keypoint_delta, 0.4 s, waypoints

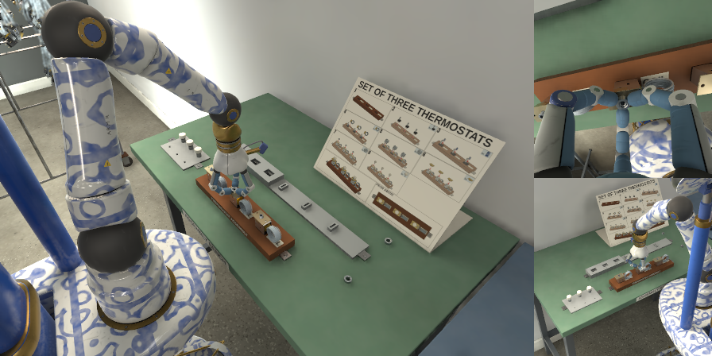R -99 646 706, 1 100 1, -8 1 -100, 15, tips 0 -16 132, 14 7 132, -13 7 132. Base. Camera 1559, -1 65 76, 100 2 0

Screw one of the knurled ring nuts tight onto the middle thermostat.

R500497500480501502520501500t500498500i502501500m497501500 B500500500
